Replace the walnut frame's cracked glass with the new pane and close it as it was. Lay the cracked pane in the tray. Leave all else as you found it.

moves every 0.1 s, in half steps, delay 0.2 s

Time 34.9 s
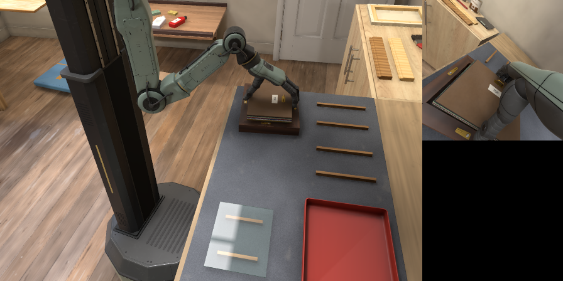C543 R545692510501600496599498487115t519471639i527638642m506637644r484636640e442682507

Rt500524509i500485505m500492501r500497501
Rt501537512i500479506m500489502r500496501
hold
Rt501538509i499475508m500486504r500495502
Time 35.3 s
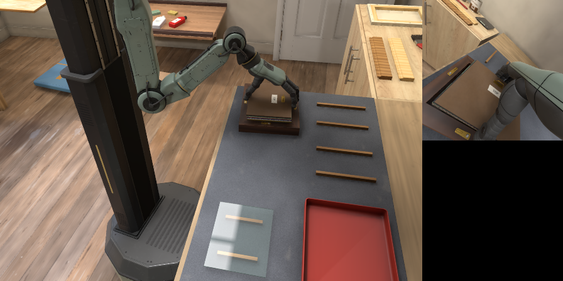C543 R545692510501600496599498487115t520473640i527636642m506635644r484635641e442682507

hold
hold
Rt500536508i500474507r500494502
hold
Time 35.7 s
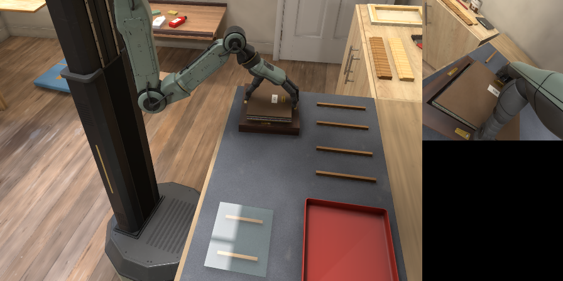C543 R545691510501600496599498487115t520474641i527636643m505635645r484635641e442682507

R500502500
R500496500
R501490498
R502484490
R506480481
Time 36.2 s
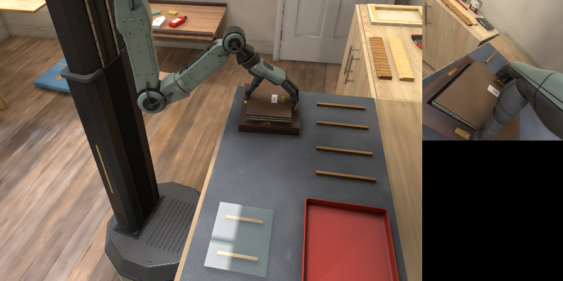C543 R545691510501600496599498487115t521474640i527636643m505634645r484634641e443682507

R509482475t498537508
R507486473
R504492482
hold
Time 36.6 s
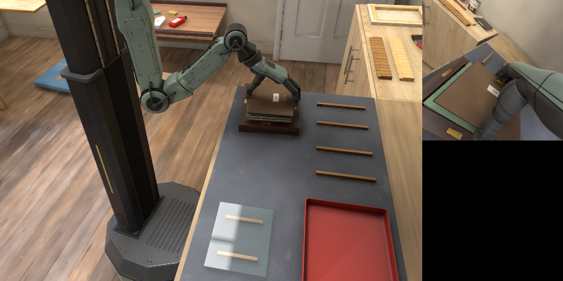C543 R546687505501600497599499487115t521474640i527636643m505635645r484634641e446682507

Rt497537508i500474507r501495501
hold
hold
hold
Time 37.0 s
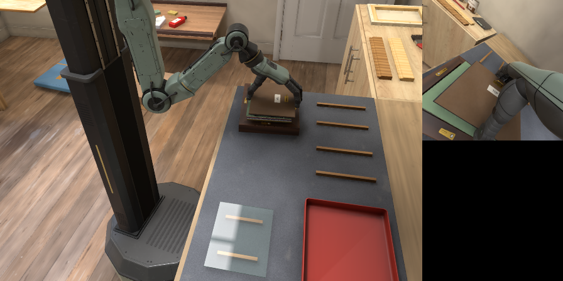C543 R546687504501600496599499487115t520474640i527636643m505635645r484634641e447682507

R522500499500502500500
R548500499
R572500499
R590500498500502500500
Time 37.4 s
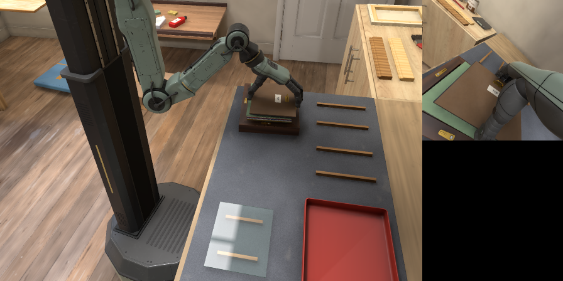C543 R549687504501600496599498486115t519474640i528636643m505635645r484635641e452682507

R597500497
R599500497499502497500
R599498497499502497500
R598502499
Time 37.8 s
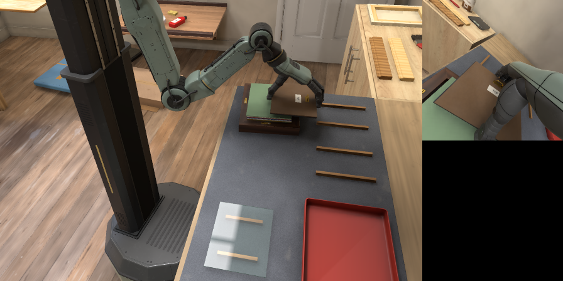C543 R572687503500600496599499484115t519474640i528636643m505635645r484635641e470678507

R597518498501502498500
R590534498i499474507m501486502r500496501
R584546497499502497500
R578550497
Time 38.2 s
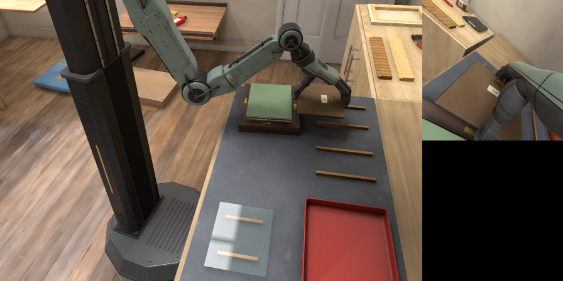C543 R591690503499600496599500483115t519474640i528636643m505635645r484635641e486672506

R560546498500502496500
R542536499
R520528500
R504518500
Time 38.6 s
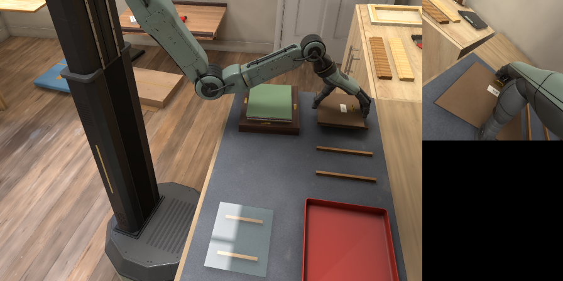C543 R606700502500600496598500482115t519474640i528636643m506635645r484635640e494668506

Rt500538508
R498504499
hold
hold
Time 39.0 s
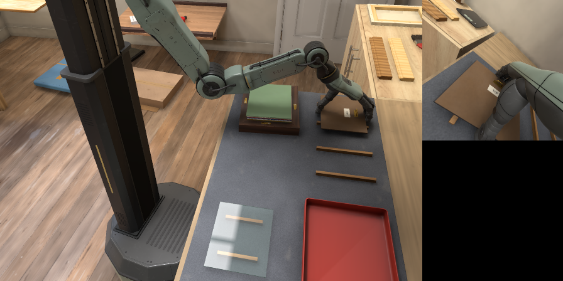C543 R608703502501600496598498482115t520474640i527636643m506635645r484635640e493668506

Rt501532509i499481506m500490502r500497501
Rt499509504i500494503m500497501r500499500
Rt500500499i500501500m500501500r500501500
Rt500500499m500501499r500501499
Rt500500499i500500499r500501499
R500502500t499499499m500500499r500501499
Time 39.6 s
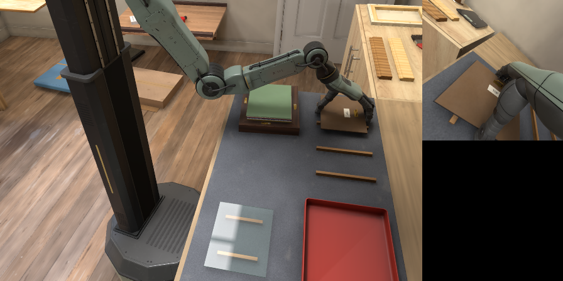C543 R608703502502600496598498482115t520472639i527639642m506637644r484637640e493668506

Rt496497498i500501498m500502498r500503498
Rt496494496i500506494m500508493r500507495
Rt499493495i500508492m500509492r500508493
Rt502496497i500506495m500506495
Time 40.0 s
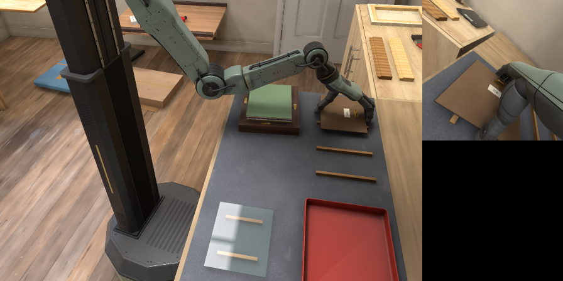C543 R608704502501600496598498482115t517468637i527641639m506640641r484640637e493668506

Rt502500500i500502499
Ri500499501
Rt501501501m499500500
Rt500501501
hold
R500496500
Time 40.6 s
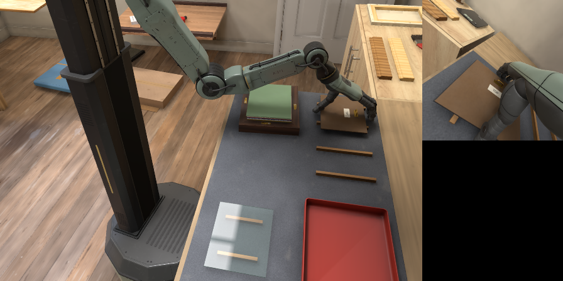C543 R608704502501600496598498482115t519466636i527645635m505646636r484646631e493668506

R500478500
R494460499501502498500
R468464499499504487500
R440480498500504476500
R435498500500504474500
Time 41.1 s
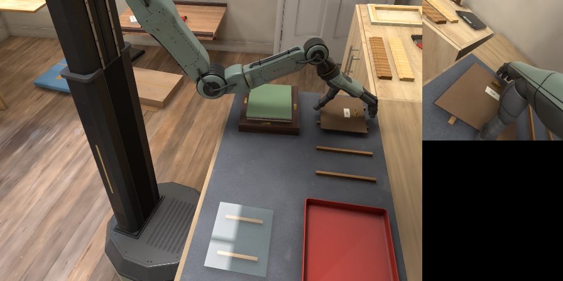C543 R607698502504600496598496481115t519466636i527645635m505646636r484646631e490670507

R445508500500502480500
R462512501500500491500
R477510503
R483506504
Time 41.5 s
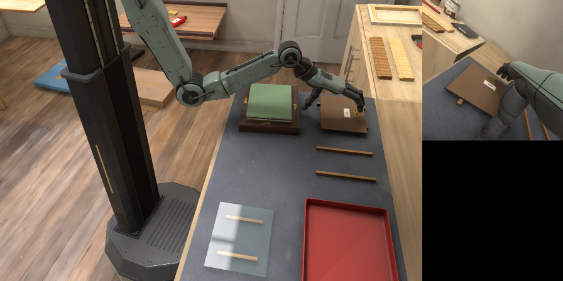C543 R594697502520598496596479479115t519467636i527645635m505646636r484646631e472678507

R481502505
R486500503t501498498
hold
R500500500t500497498
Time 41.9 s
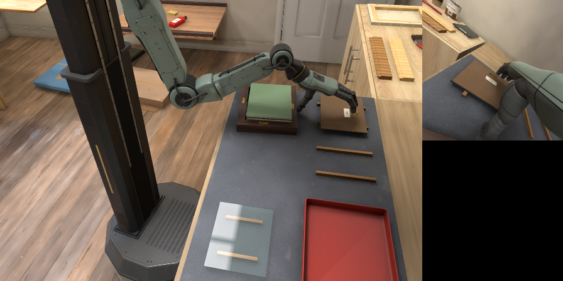C543 R591698503520598496596479479115t519468637i527645635m505646636r484646631e469678507

Rt500496497
R500496500
R504484500t500497498
R510466498
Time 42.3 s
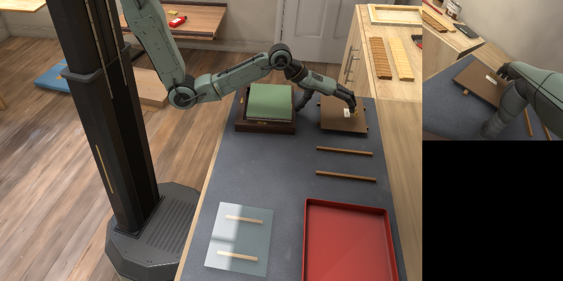C543 R591698503520598496596479479115t520467635i527645635m505646636r484646631e469678507

R510440498
R498428499t500500501i500501500r500501500
R463448506500498504500t500501501
R425480511500498509500
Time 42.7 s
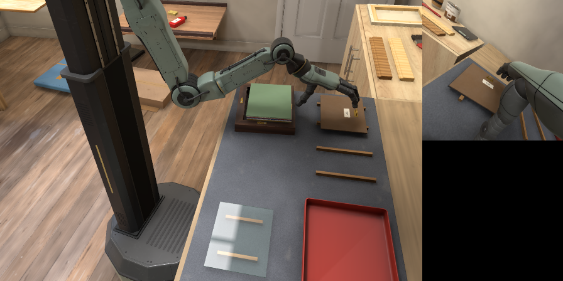C543 R592686503520598496596479479115t520464634i527646635m505646636r484646631e474677507

R404498515499496513500
R399506517499494513500
R400512515501494513500
R400512515500496515500
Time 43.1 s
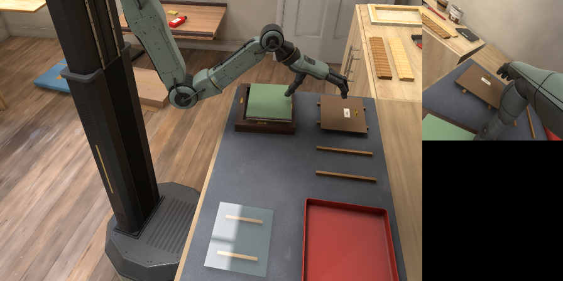C543 R573684506513599496597486482115t520465635i527646635m505646636r484647631e464680507

R401512516500496515500
R406512516501496513500
R427516512500496511500
R454520506500496509500
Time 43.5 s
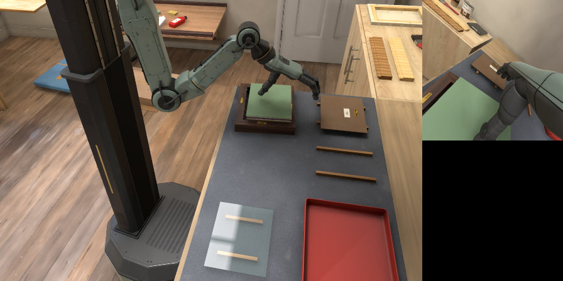C543 R551686509505600496599495485115t520465635i527646635m505646636r484647631e449682507

R479514504
hold
R500500500
hold
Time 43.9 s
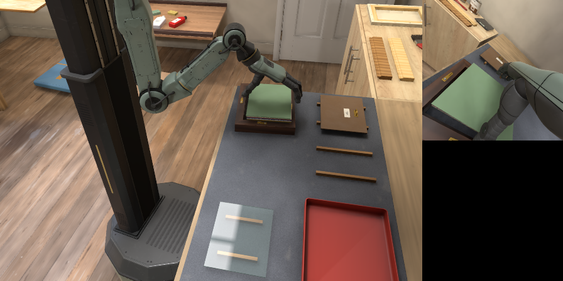C543 R545689510501600496599498486115t520465635i527646635m505646636r484647631e444682507

hold
hold
R500510504
R499520506500502500500
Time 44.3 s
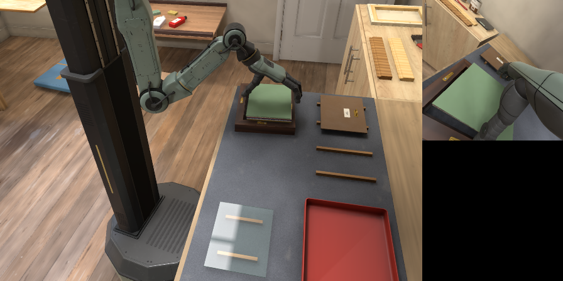C543 R545689510501600496599499486115t520465635i527646635m505646636r484647631e444682507

R498524506
R499522502
R500514500
hold
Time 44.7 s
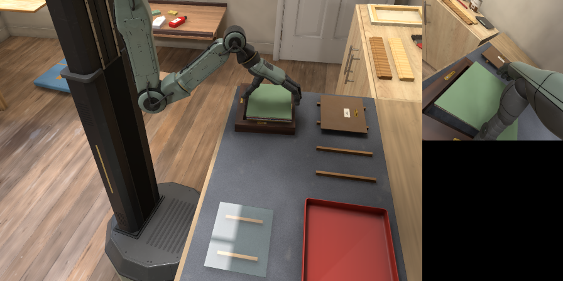C543 R544693511501600496599499486115t520465635i527646635m505646636r484647631e441682507

hold
Rt500502501i500497502m500498502r500498502
Rt500506503i500494505m500495504r500494504
Rt500509505i500491507m500492506r500491507
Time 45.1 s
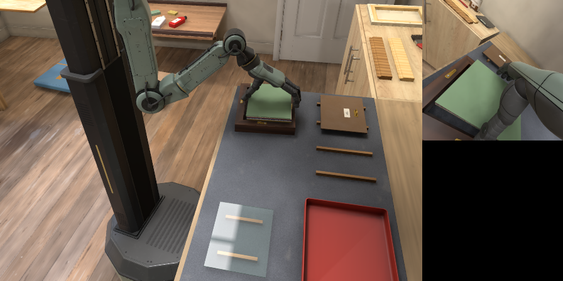C543 R545694511501600496599499486115t520466635i527646635m505646636r484647632e440682507

Rt500510506i500490507m500490507r500490507
Rt500497499i500496503m500490507r500490507
Rt500505502i500492502m500498499r500498501
Rt500521508i499485504m500497498r500496501
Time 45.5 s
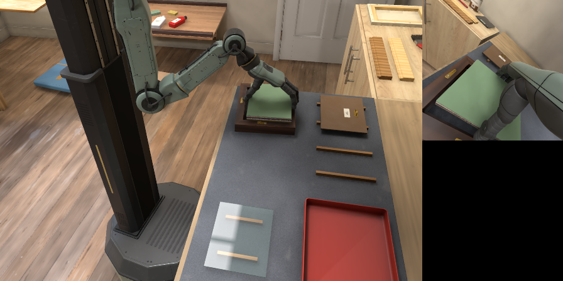C543 R545694511501600496599498486115t520470638i527639642m505637644r484636640e441682507

Rt501535512i499481505m500495498r500498500
Rm500493500r500496501
Rt501537509i500476508m500488504
hold
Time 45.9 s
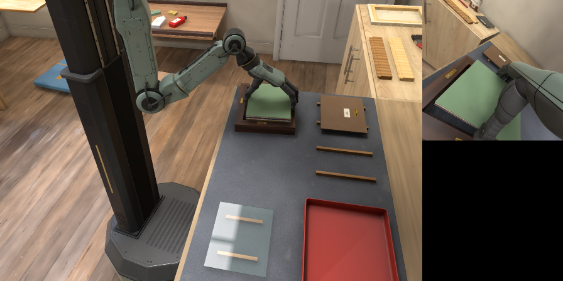C543 R544694511500600496599499486115t520473641i527636642m505636642r484636640e441682507

hold
Rt500535508
hold
hold
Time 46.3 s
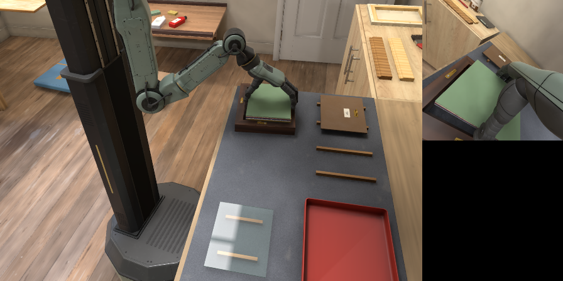C543 R544694511501600496599499486115t521474640i527637642m505636643r484636640e441682507

R500496500
R501490498
R504484491
R506480481t499535508
R507482475
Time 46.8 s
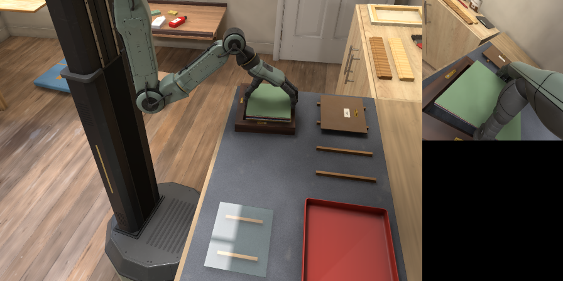C543 R544693511501600496599499486115t521474640i527636643m505635644r484635640e442682507

R507486473
R505492483
hold
hold
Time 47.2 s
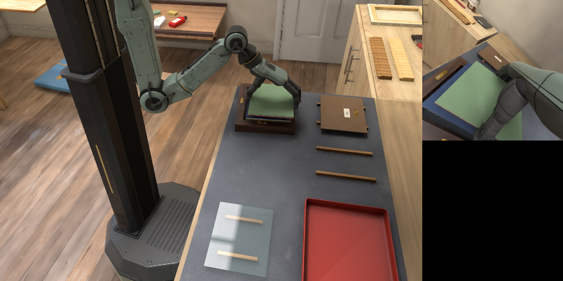C543 R546689505501600496599499486115t520474640i527636643m505635644r484636640e445682507

hold
Rt498535508m501488502r500495502
hold
hold
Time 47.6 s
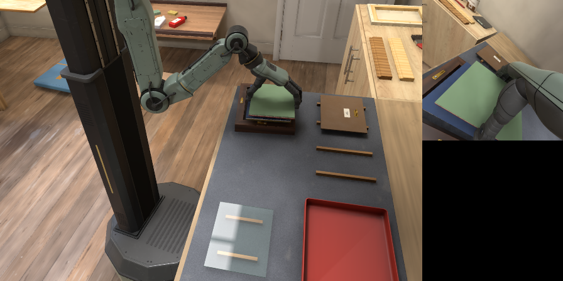C543 R546689505501600496599499486115t520474640i528636643m505635644r484636640e445682507

R514498482
R530498461
R548498440500502500500
R558498427
R563498420
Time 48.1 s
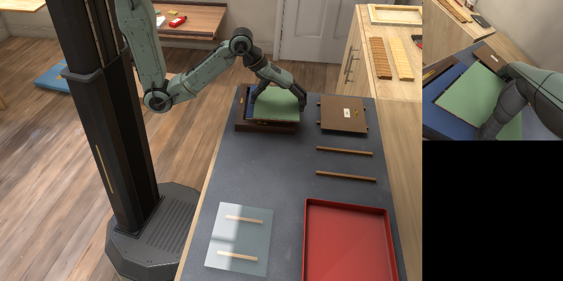C543 R552689497500600496599499485115t520474640i528636643m505635644r484636640e451682506

R564500419499504497500
R564500419
R563504420
R565510421498502499500
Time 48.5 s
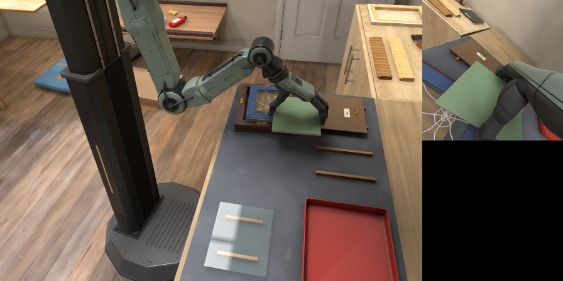C543 R568690477501600497599499483115t520474640i528636643m505635644r484636640e466679501

R563518420498504499500
R563524420
R562528422499502497500
R561530426499502497500
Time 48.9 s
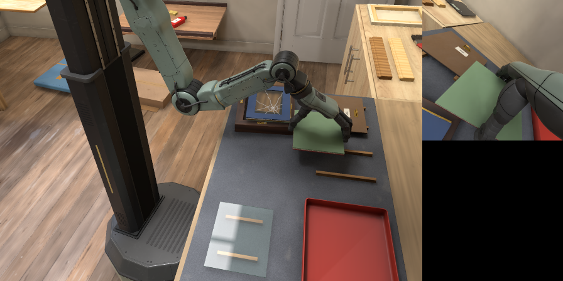C543 R580693462500600497598500482115t520474640i528636643m505635644r484636640e478674493

R557532429
R547528442499502497500
R533524460
R515520480t498534508r501494502
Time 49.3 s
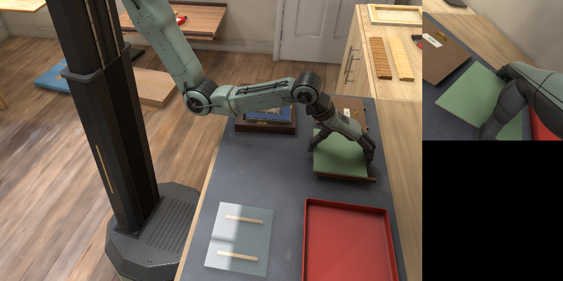C543 R592700446500600497598500481115t520474640i528636643m505635644r484636640e488669485

R503516497
R500510504
R501504503498500499500
hold
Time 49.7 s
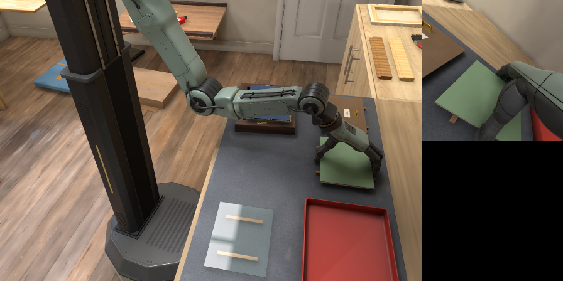C543 R595704444501600497598498480115t520474640i528636643m505635644r484635640e489668484

hold
Rt501528508i499482506m501491502r500495502
Rt499508503i500494502m500497500r500498501
Rt500500499i500501500m500501500r500500499
Rt499499500r500501499
R500502500t499499499i500500499m500500499r500501499
Rt499499499m500500498r500501499
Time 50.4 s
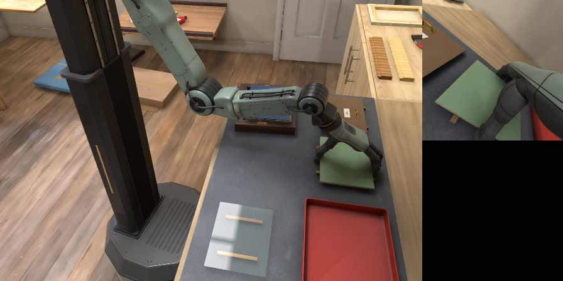C543 R595704444501600496598498480115t520473640i527639641m505637643r484637639e489668484

Rt499498498i500502498m500503497r500503498
Rt499494495i500506494m500507494r500508494
Rt498493495i500508493m500508494r500508494
Rt500496497i500504496m500505496
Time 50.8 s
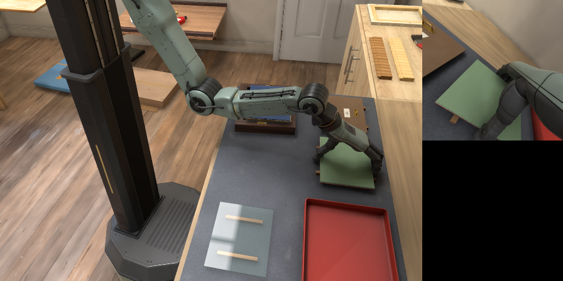C543 R595704444501600496598498480115t519470638i528641640m505639641r484639637e489668484

Rt501500500m500502499
Ri500499501
hold
Rt500501501
hold
R499496502
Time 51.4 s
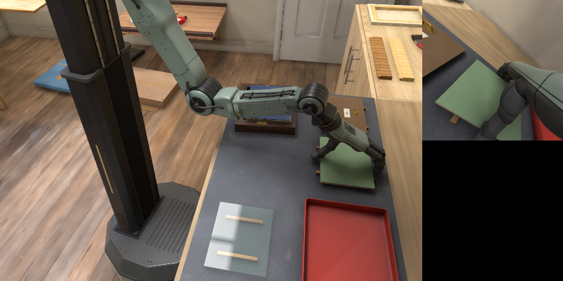C543 R595704444501600496598498480115t519466635i528645635m505646636r484646632e489668484

R498476504
R493458510t500499500
R475456537
R453466567
R443472582499498502500
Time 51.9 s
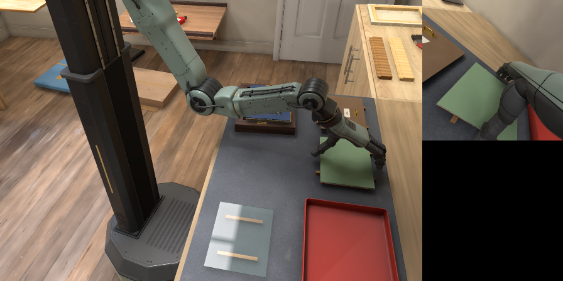C543 R593698445501600496598498480115t519466636i528645635m505646636r484646632e487669486

R438478587t500499499i500501499m500501499r500501499
R439482585502498501500
R439484585502496501500i500501500m500501500
R438486587
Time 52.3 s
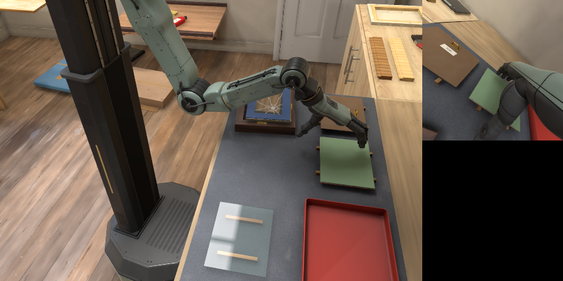C543 R581692464502600495598498481115t519465635i528646635m505646635r484647631e476675495

R438488587501498503500
R438494588501498503500
R439498589
R440500587501496503500
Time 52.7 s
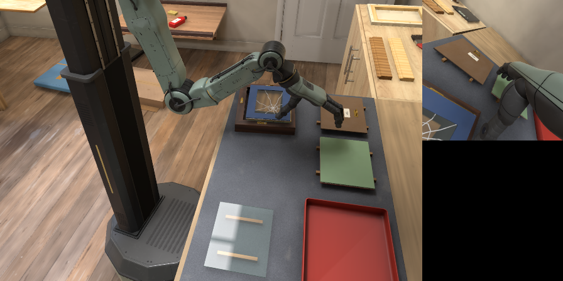C543 R567689482502600495598497483115t519465635i528647635m505647635r484647631e464680503

R438500587
R438502587
R443502582502498501500
R455508563
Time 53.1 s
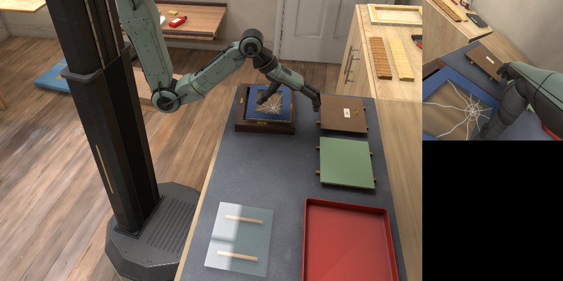C543 R552689504502600495599498484115t519465635i528647635m505647635r484647631e450682507

R471516542
R487512520
R498504506502498501500
hold
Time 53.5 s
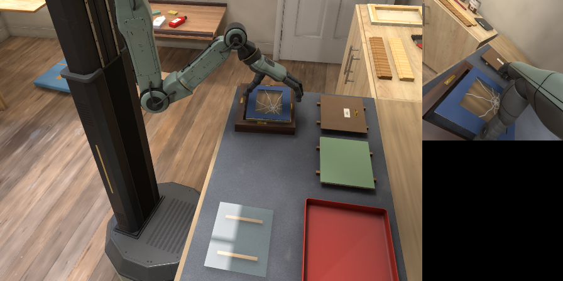C543 R545691514502600495599498485115t519465635i528647635m505647636r484647631e443682507

hold
hold
R498512499
R497522501500498500500
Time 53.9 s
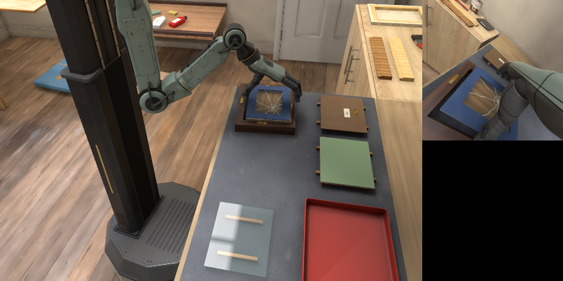C543 R545691514501600496599498486115t519465635i528647635m505647636r484647631e443682507

R497526501
R500522500500498500500
R500514500
hold
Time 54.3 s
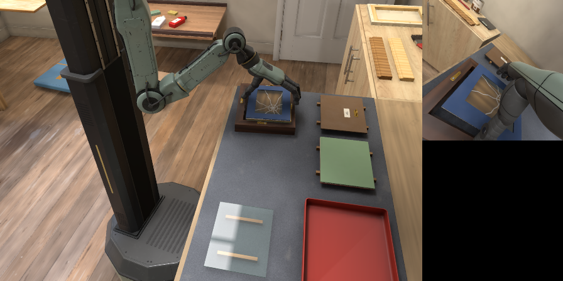C543 R545696514501600496599498487115t519465635i528647635m505647635r484647631e440682507

hold
Rt500502501i500497502m500498502r500498502
Rt500506503i500493505m500494505r500495504
Rt500510505i500491507m500491507r500492507
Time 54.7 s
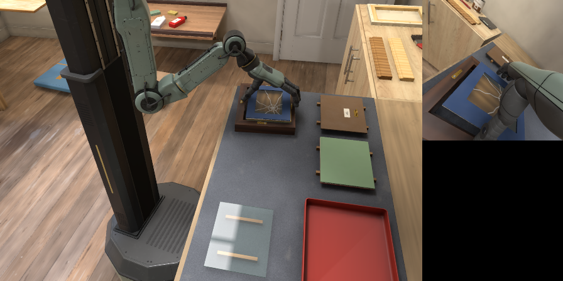C543 R545696514501600496599498487115t519465635i528646635m505647636r484647631e439682507

Rt500510506i500490507m500489507r500490507
Rt500496499i500498501m500494504r500489507
Rt500499500i499494502m500498500r500494503
Rt500515506i499488504m500496499r500498501
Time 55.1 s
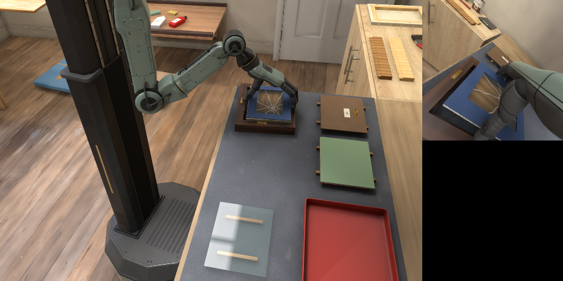C543 R545696514502600496599498487115t519469638i528639641m505638643r484637640e439682507

Rt501532512i499482506m500492501r500497501
Rt502534511i500480506m500490502r500496501
Rt501533509i500474508m500486504r500494502
Rt501536508
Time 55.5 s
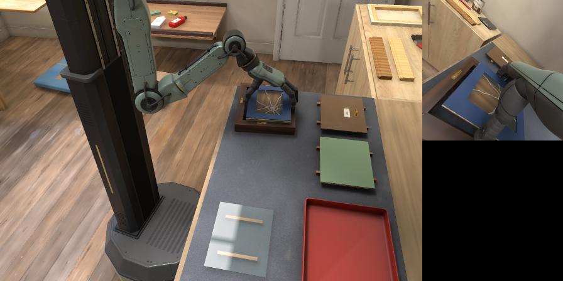C543 R545696514501600496599498487115t520474641i527637641m505637642r484636640e439682507

hold
hold
R498498499
R499490497
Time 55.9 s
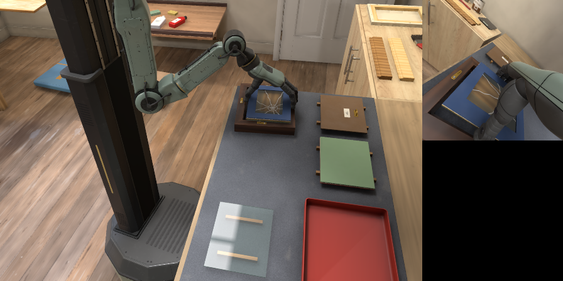C543 R545696514502600496599498487115t521475640i527637642m505636643r484635640e439682507

R502484490t498535509i500474508
R505480483
R509482475
R509486474
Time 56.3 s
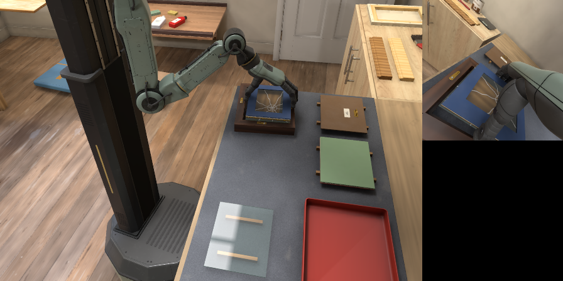C543 R545693511501600496599498487115t519474640i528636643m505635644r484635641e441682507

R505492483
hold
R500500500
hold
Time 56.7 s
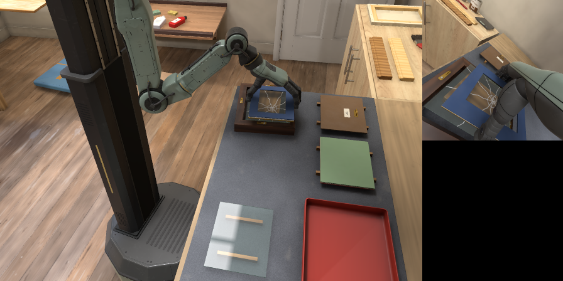C543 R546691508501600496599498487115t519474640i528636643m505635644r484635641e443682507

hold
R511500479
R525500457500502500500
R539500434
